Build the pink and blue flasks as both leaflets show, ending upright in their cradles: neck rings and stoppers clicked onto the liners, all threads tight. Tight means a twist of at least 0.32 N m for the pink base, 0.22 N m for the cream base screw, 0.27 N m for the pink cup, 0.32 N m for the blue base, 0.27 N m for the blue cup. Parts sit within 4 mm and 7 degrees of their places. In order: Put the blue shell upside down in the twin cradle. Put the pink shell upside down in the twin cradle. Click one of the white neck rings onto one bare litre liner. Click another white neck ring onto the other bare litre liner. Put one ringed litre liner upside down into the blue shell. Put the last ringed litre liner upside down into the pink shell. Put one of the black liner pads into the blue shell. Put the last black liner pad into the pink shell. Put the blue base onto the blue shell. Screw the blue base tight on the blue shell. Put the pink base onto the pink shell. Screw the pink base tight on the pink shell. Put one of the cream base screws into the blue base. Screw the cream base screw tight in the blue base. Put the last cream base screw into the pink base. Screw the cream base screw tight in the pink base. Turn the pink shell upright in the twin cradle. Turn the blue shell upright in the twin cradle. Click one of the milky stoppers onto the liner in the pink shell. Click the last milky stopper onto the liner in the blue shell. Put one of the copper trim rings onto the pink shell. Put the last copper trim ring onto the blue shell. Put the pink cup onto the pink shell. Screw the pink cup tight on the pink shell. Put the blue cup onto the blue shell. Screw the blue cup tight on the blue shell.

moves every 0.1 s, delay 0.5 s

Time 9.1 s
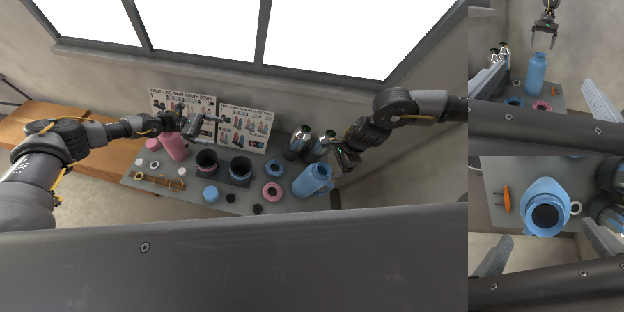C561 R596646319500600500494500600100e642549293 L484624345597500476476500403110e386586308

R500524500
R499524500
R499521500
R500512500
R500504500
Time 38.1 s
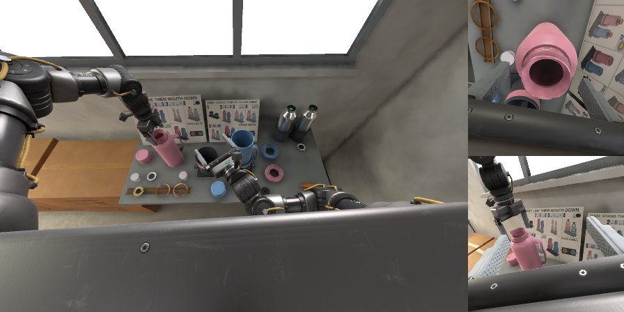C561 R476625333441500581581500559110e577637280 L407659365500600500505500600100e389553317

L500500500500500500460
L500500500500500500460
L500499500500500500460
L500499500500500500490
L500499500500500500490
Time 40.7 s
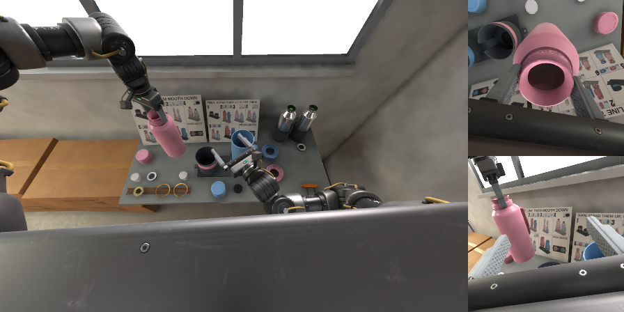C561 R491626333441500581581500559110e593633280 L422623363500600500408500540069e390533316

L535459495500449500500e528467494
L534460494500450500500e529467492
L534461495500450500500e529470492
L535463494500450500500e531474492
L537470494500451500500e531479493
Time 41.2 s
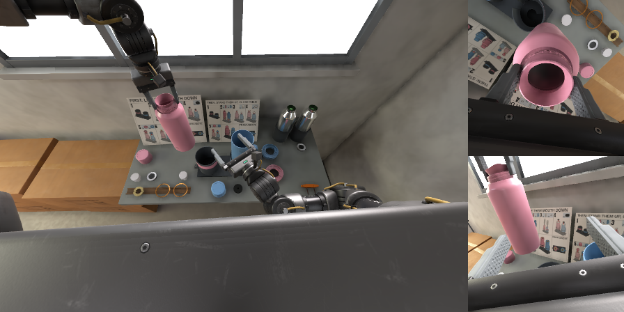C561 R491626333441500581581500559110e593633280 L439603360500600500411500454069e400516315

L539476494500451500500e533483494
L538483494500456500500e531487496
L533490495500463500500e526494499
L525495496500473500500e519499501
L516499497500482500500e513500500
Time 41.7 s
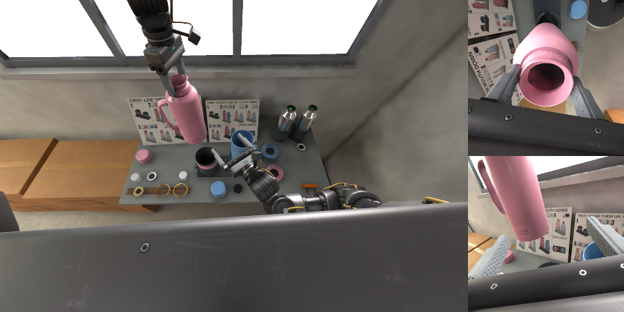C561 R491625334441500581581500559110e592633280 L456583358500600500481500402069e415501312

L508500498500491500500
hold
L500499500
hold
R499500501
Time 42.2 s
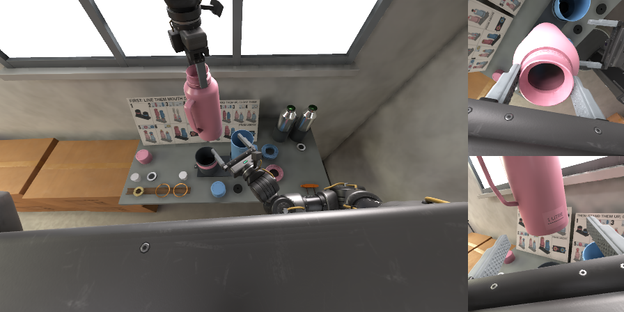C560 R491626334441500581581500559110e592633280 L474575355500600500550500413069e429496310

R495500508
R489499516
R482499525
R478499529
R479500528501500499500e482492523
R482499524
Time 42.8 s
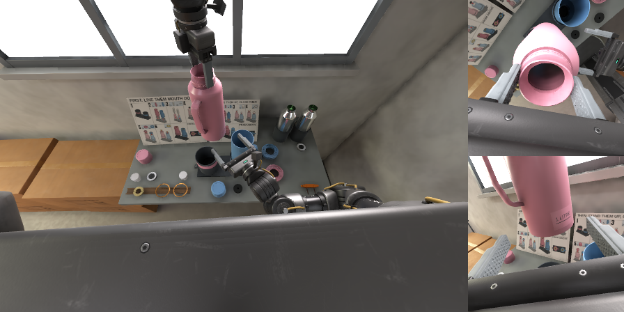C561 R491625334441500581581500559110e592633280 L476575355500600500557500418069e432495310

R485500521
R486499521
R486499519
R487500516
R492500510
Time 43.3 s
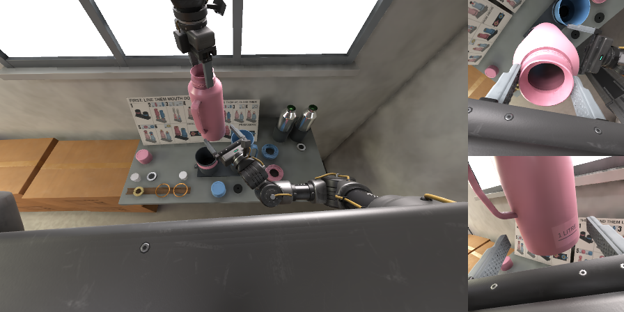C561 R482625346442500581581500558110e585630289 L476575355500600500556500417069e432495310

hold
hold
R501500499500500500460
R501500499500500500460
R500500500500500500460
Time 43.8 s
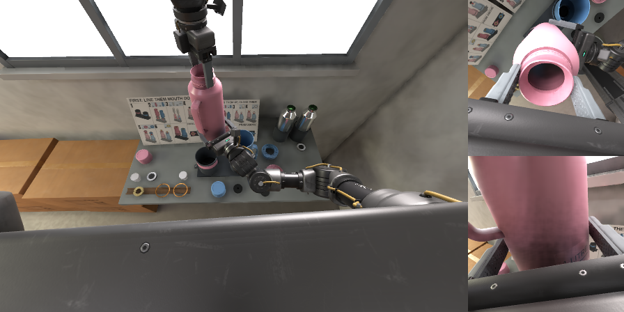C561 R475625356442499581581499558110e578628295 L476575355500600500556500417069e431495310

R499500500500500500490
R500500500500500500490
R500500499500500500490
hold
hold
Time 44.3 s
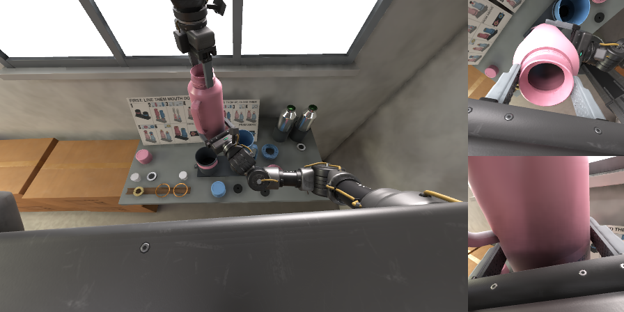C561 R474625357442500581581499558104e577627296 L476575355500600500557500417069e431495310

hold
hold
L500500500500500500531
hold
hold
L500499499
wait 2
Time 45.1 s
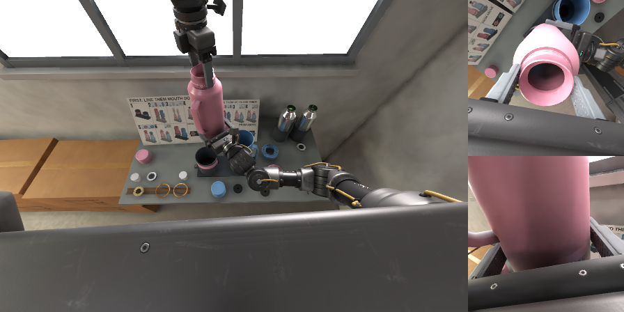C561 R474625357442500581581499558104e577627296 L476575355500600500556500417069e432495310

L500494500
L500484500
L500475499e506485488
L501473499e509481484
L501478499e508484486
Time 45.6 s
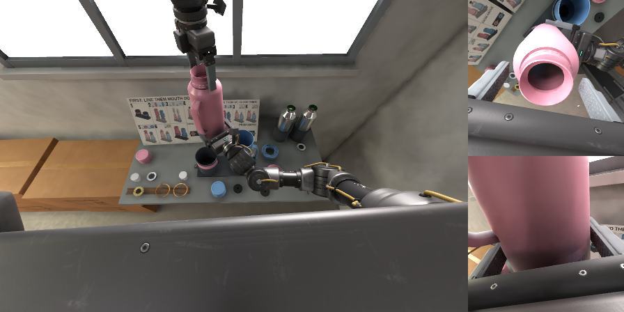C561 R474625357442500581581499558104e577627296 L476575355500600500556500417100e432495310

L500489499
L499497500500500500500
hold
hold
hold
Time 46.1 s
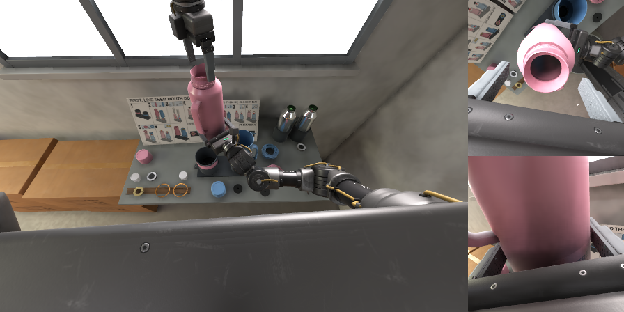C561 R474625357442500581581499558104e577627296 L476566355500600500556500417100e434490306

hold
L501500498
hold
hold
hold
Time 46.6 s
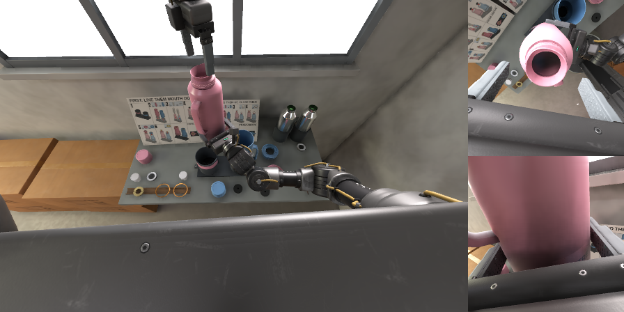C561 R474626357442500581581499558104e577627295 L476564355500600500556500417100e435488304

R499499500504500494500
R497499499510500486500e498495508
R495499499517500478500
R494499500521500472500
R492499500524500467500
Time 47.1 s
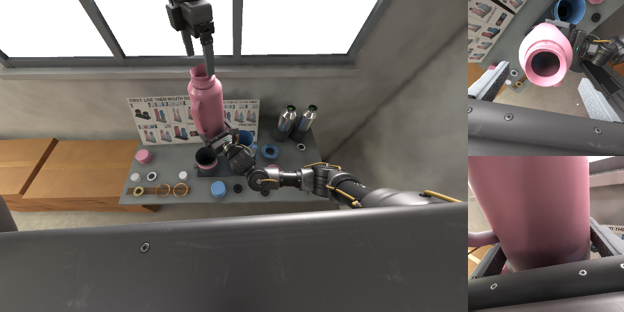C561 R474625357442500581581499558104e577627296 L476564354500600500556500417100e435488304

R491499500526500464500e491490514
R492500500527500463500e490489515
R493500500527501463500e490489514
R492500499527501463500
R491499499527500463500
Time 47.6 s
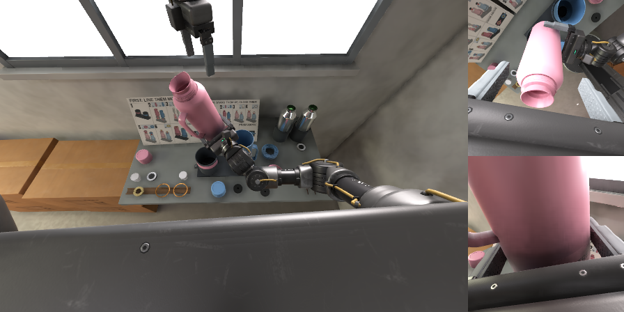C561 R472625357441499581575464555104e576625299 L476564354500600500556500417100e435488304

R492499500527500463500
R492499500527500463500e488488512
R492499499527500463500e487487513
R492499500527500464500e487488512
R492499500528500463500e486488510
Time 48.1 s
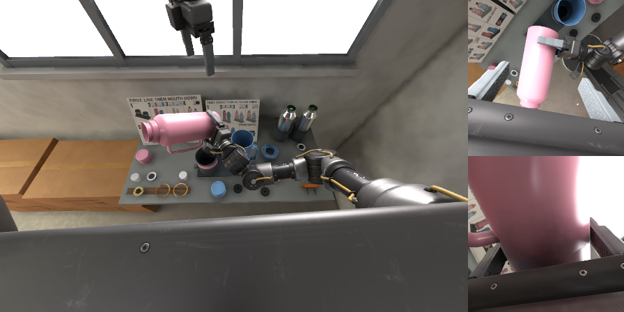C561 R468625357441500581529407521104e570620306 L476564354500600500556500417100e435488304

R492499500528500463500e486488510
R492499499527500464500e486488509
R492500499526500464500e487490508
R492501499523500468500e492498501
R494506500520500472500e494502498
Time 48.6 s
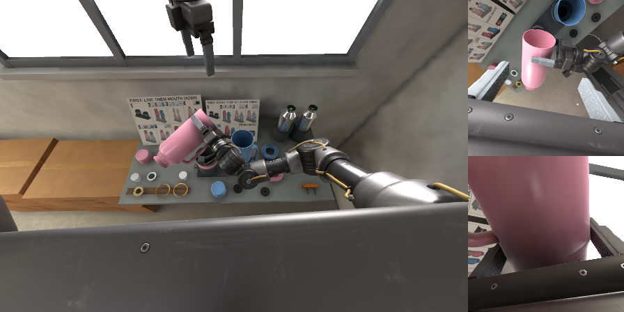C561 R464625357441500581463411473104e564614312 L476564354500600500556500417100e435488304

R496515499515500479500
R497525499511500486500
R499534499505500493500
R500536500
R500533499
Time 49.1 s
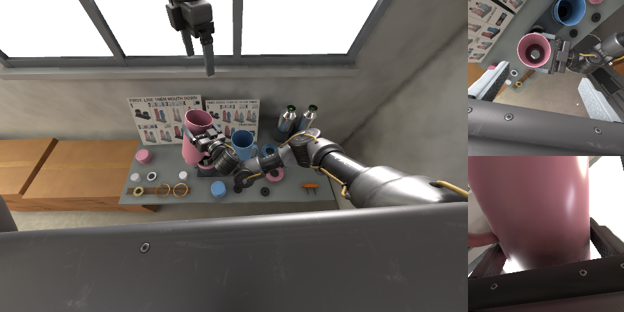C561 R460626357442500581422472444104e558609316 L476564354500600500556500417100e435488304

R500527499
R500521499e495507492
R500518498e495506494
R499511499
hold
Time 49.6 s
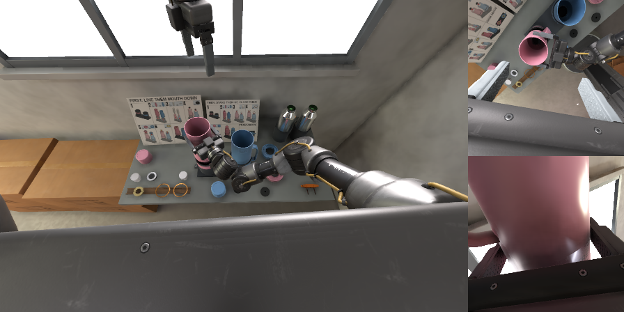C561 R459639357442500581419500442104e555615311 L476564354500600500556500417100e435488304

hold
hold
R499507499
R499515499
R499520498
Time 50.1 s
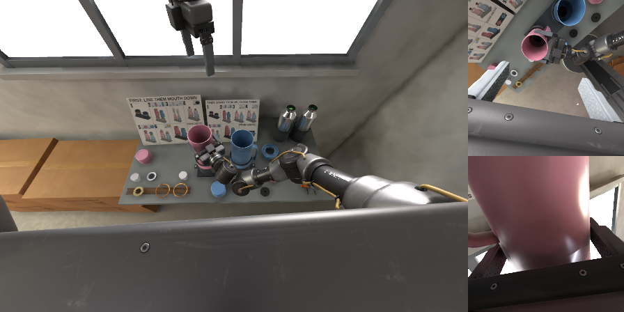C561 R459649357442500581419501442104e552619306 L476564354500600500556500417100e435488304

R499520499
R499518499
R500513499499499501510
R500506498
R500505498
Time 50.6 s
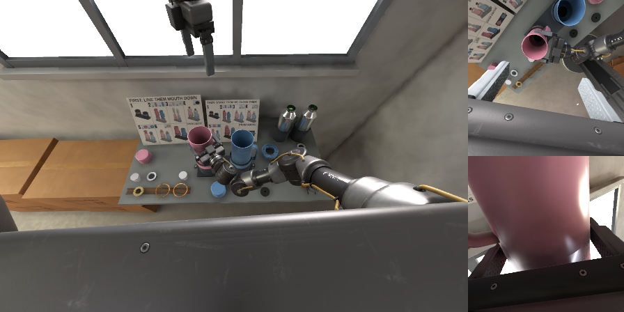C561 R458653357442500581419501442104e551620305 L476564354500600500556500417100e435488304

hold
hold
hold
hold
hold
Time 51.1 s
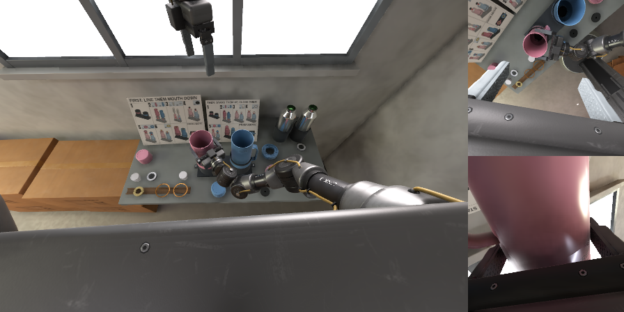C560 R458659357441499581419501441108e549624301 L476564354500600500556500417100e435488304

hold
R500500501
hold
hold
R501499500
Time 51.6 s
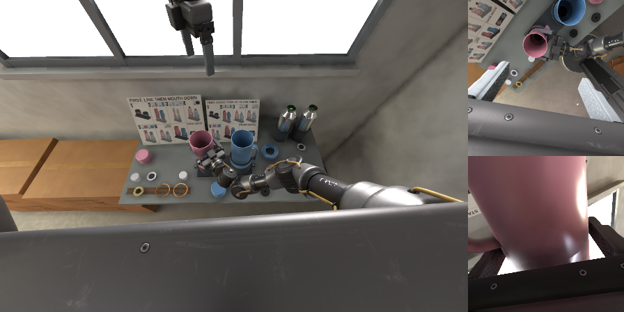C561 R458660357441500581419500441110e549624300 L476564354500600500556500417100e435488304

hold
hold
R506500491 L493510499500499500480
R513500482 L486521497
R519501472 L477533496500498500500
R522500469e526513485 L471541495
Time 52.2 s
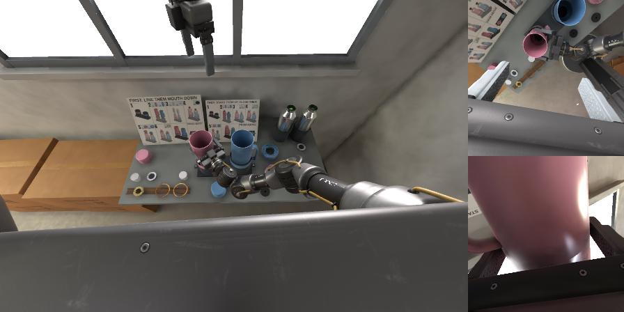C561 R459660357441500581419500441110e549624300 L476564354500600500556500417100e435488304

R521500470e527516480 L468547494500498500500
R517499477e522514482 L468546494500498500500
R510500486e512509489 L468548494500498500500e467524508
R504500496 L468547494500498500500e469524507
L468548494500497500500e471526507
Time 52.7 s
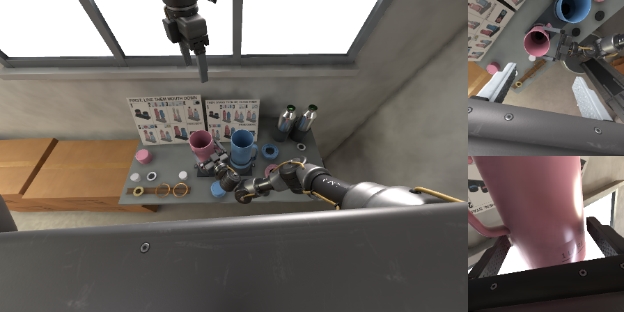C561 R463660351441500581419500441110e554625300 L471571354500600500558500418080e428491307

L468547495e472527506
L468547494500498500500e473528504
L468547494500498500500e471535504
L468548493500498500500e469540503
L468547494500498500500
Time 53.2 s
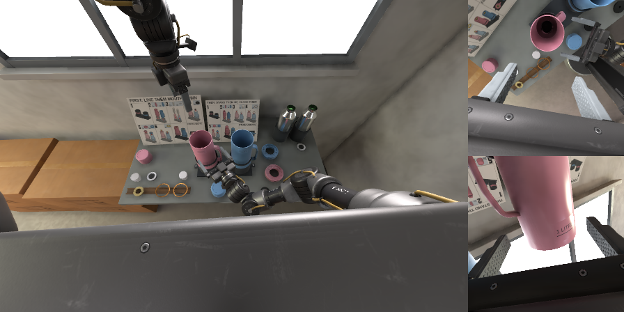C560 R470660341441500581419500441110e563631293 L454596351500600500561500420080e410504312

L468547495500498500500e473540499
L467548494500497500500e472542496
L468548494
L468546494501498500500e477538492
L468547494501498500500e478541490
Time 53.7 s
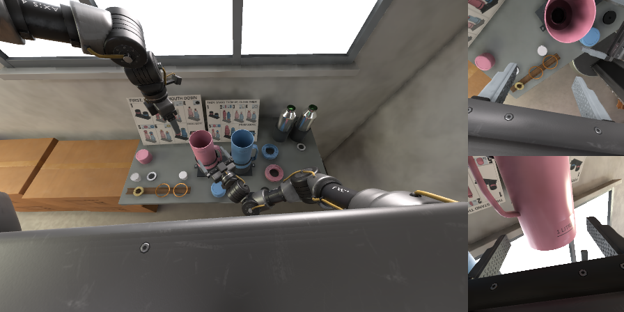C560 R470660341441500581419500441110e563631293 L438620348500600500564500423080e395521315

L468547494501497500500e477545487
L468547494e481542487
L468546494500498500500
L468548494500498500500
L469547495501498500500
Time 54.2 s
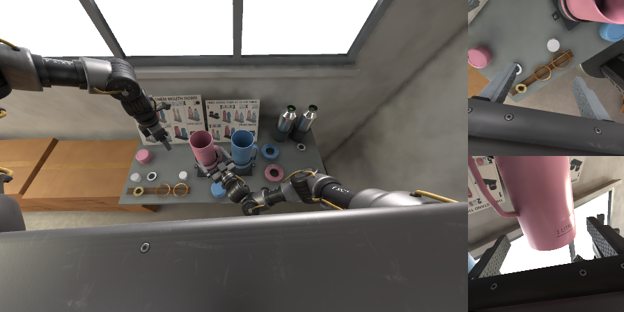C561 R471661341441500581419500441110e563631293 L422645345500600499566499425080e382541313

L469547494501498501500e492535486
L468547494501497501500
L468547494500497500500
L468547494
L469546494501498500500
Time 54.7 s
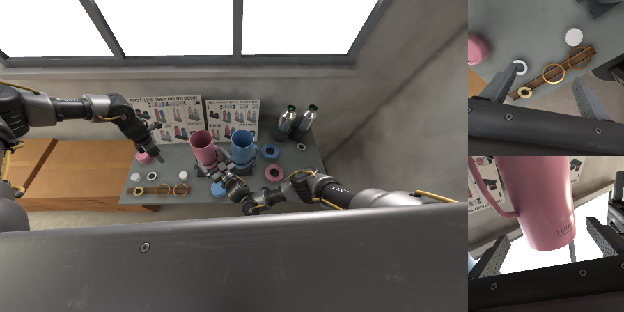C561 R471660341441500581419500441110e563631293 L405670342500600499569499428080e374561307

L470545495501498500500
L475537496501498500500
L482527497
L491514499
L498505500
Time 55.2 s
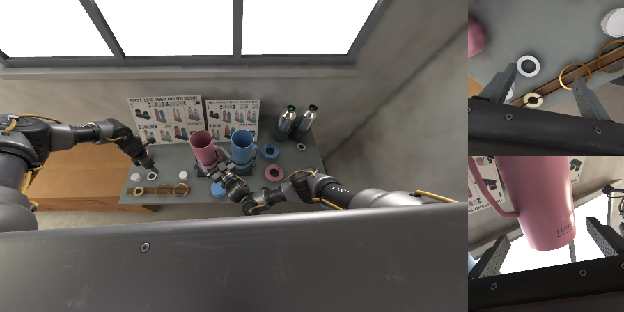C561 R471660341441500581419500441110e563631293 L389694339500600499572499431080e373578301

hold
hold
L499505500
L498511501
L499516500
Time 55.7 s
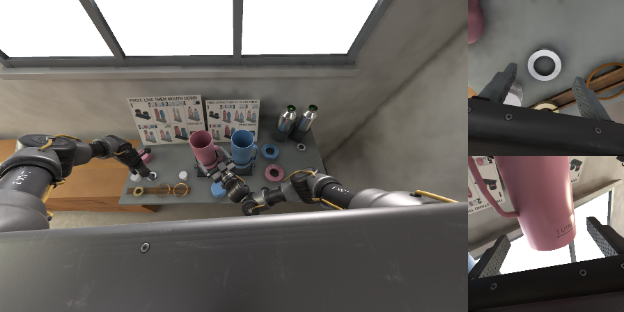C561 R471660341441500581419500441110e563631293 L377711337500600500574500433080e378592298

L500518501
L500517500
L500514500
L500508500
hold
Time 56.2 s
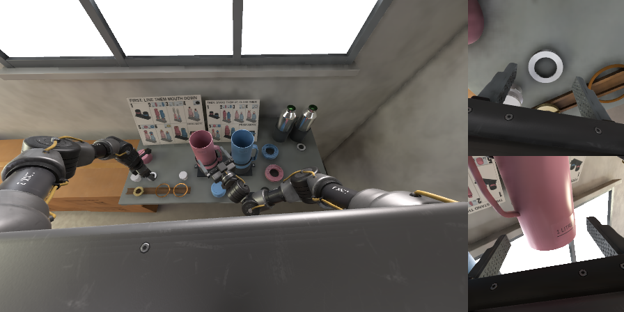C560 R471660341441500581419500441110e563631293 L377713337500600500574500433080e379594299

hold
L500500500500500500460
L500500500500500500460
L500500500500500500460
L500500500500500500460
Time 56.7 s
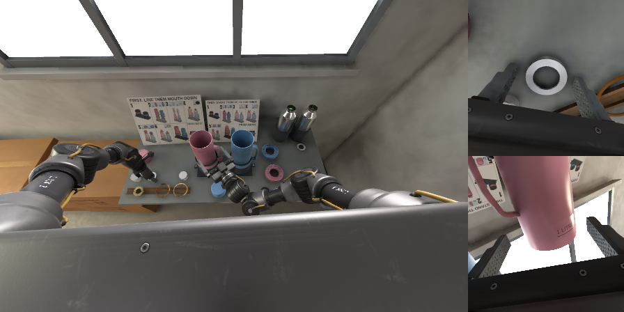C561 R471660341441500581419500441110e563631293 L377721337500600500574500433080e386602298

L500500500500500500460
L501500500500500500490
L501500500500500500490
L500500500500500500490
hold
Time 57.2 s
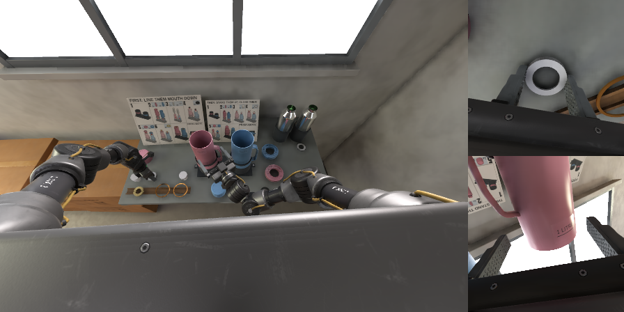C561 R471660341441500581419500441110e563631293 L376721337500600500574500433053e386602298

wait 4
R500495499499500495500 L500491499
R501490500498499489500 L500481499e481477503
R504482501496497480500 L500466500500501500500
R508478501494495472500 L502456500499503500500
R514478501493492469500 L507456503500504500500
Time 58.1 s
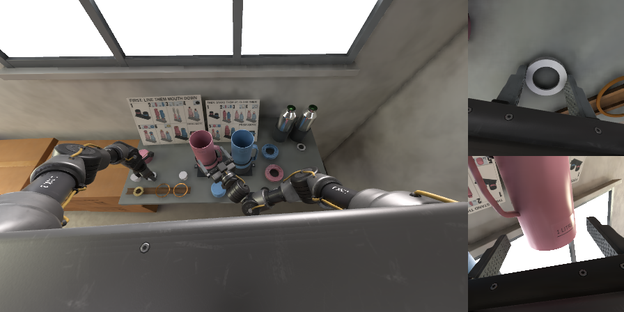C561 R471660341441500581419500441110e563631293 L377721337500600500574500433053e387602299

R519481500492490469500e530450544 L512462505500505500500
R522484501493490471500e529441545 L515467505499505500500
R521488501494491477500e526448533 L514475505
R519493501495493483500 L512484505500502500500
R517495500495494486500e522472511 L511488504500502499500
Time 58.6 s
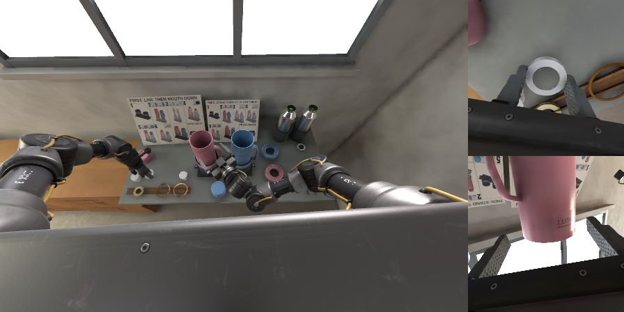C561 R472654341441520578424517438110e570623303 L377709337500600500573500431053e376589299

R516496500496494487500e513474511 L511489504500502500500
R516497501496494487500e504475512 L511488504500502500500
R516497501495494487500e495472515 L511489504500502500500
R520496502494492485500e487456521 L513486505500502500500
R531493502490486478500e485436525 L521478508500504500500
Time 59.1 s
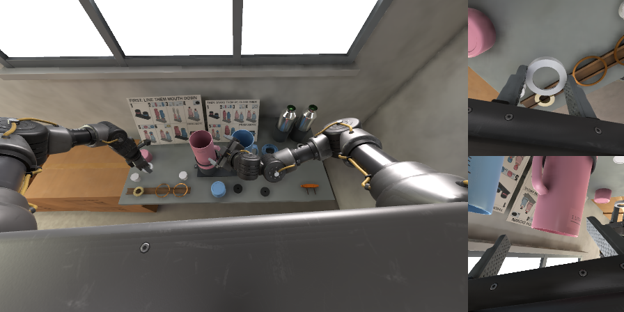C561 R481647341446553565448539425110e584599320 L383694339500600500568500427053e371577300

R542490503487481471500e490427522 L528470510500505500500
R553486503483477466500e497428515 L533464512499506500500
R557484501481473466500 L535462513499506500500
R560482501480473470500 L538460514500507500500e515475516
R559484502481476475500e505453499 L537461513500507500500e516474515
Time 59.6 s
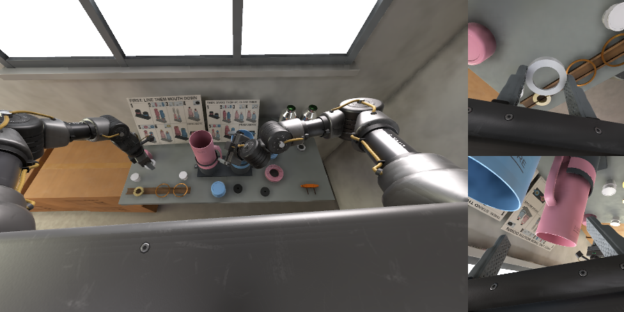C561 R490644341453569555467544417110e585584327 L389688342500600500565500424053e372573302

R559487504485482481500e510461496 L538461513500506500500e519475516
R559491506489488487500e518470493 L537461514499506500500e521476516
R558496506494494493500e528478489 L537460513499507500500e522475515
R557498508e537485485 L538460514500507500500e524475514
R557500508499500499500e543493482 L541463514500507500500
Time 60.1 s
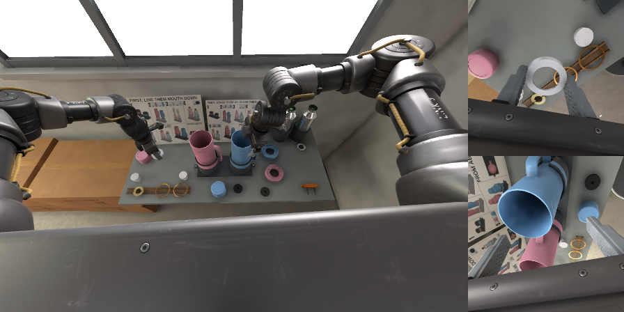C561 R515637342481597518526523406110e585552333 L405670348500600500557500418053e377562309

R555500508 L543468515500506500500
R547500507 L545475517500506500500
R535500505 L545483517500506500500
R519500503 L538491514500506499500
L527496511500504500500
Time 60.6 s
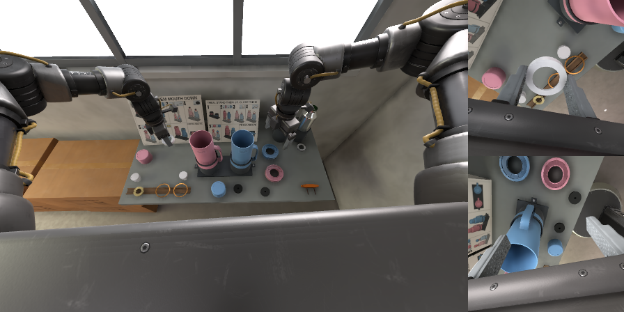C561 R545633345499600501547501412110e598538328 L425649355500600500547500412053e388549317

L513499506500502500500
L504500502
hold
hold
hold
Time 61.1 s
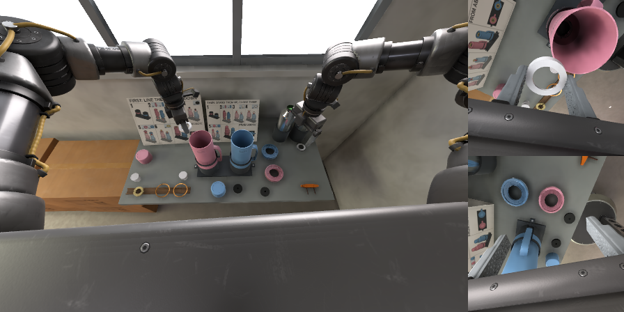C561 R565633348499600500546500411110e612537321 L446638363500600500537500407053e406544324

hold
hold
L500500501
hold
hold
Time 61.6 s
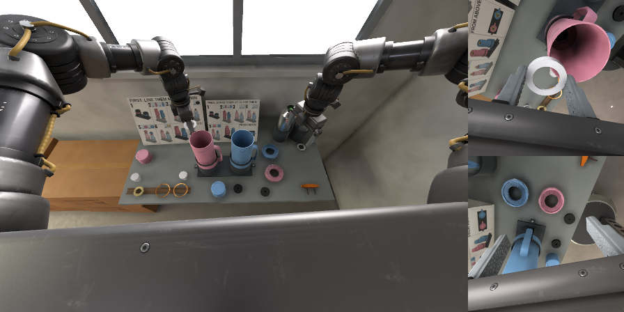C561 R566633349500600500546500411110e613537321 L450638364500600500535500406053e410544325

hold
B501500499
B503500492
B508500480
R501500500 B513500466
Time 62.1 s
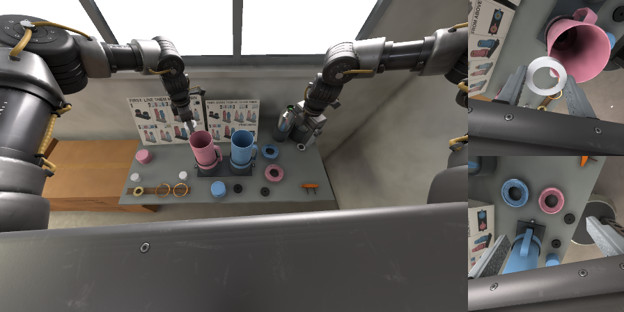C561 R566633349500600500546500411110e613537321 L450638365500600500535500406053e410544325

R503501501 L503501502 B518499455
B522499445
R503502501 B525499437
B528498429
R501500499 L501499499 B530498423
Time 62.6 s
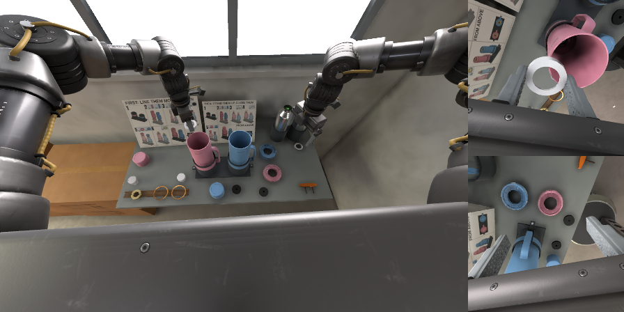C560 R566633349500600500546500411110e612537322 L451638365501600500535500406053e410544324

B532498420
B533498419
L501500501 B533497417
B531497421
B529498426
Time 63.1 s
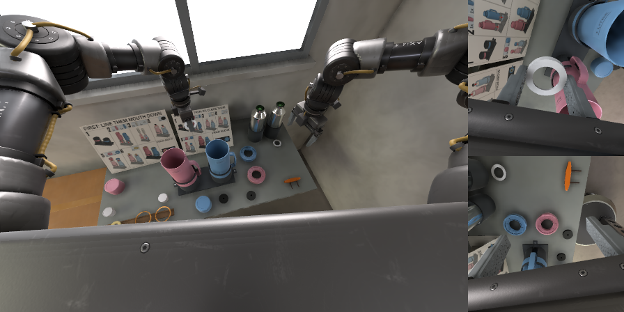C561 R566633348500600500546500411110e611537322 L451638365500600500535500406053e408544321

R500499498 L500499498 B527498435
B524498441
L498499498 B520499450
B515499462
R498499499 B511499472
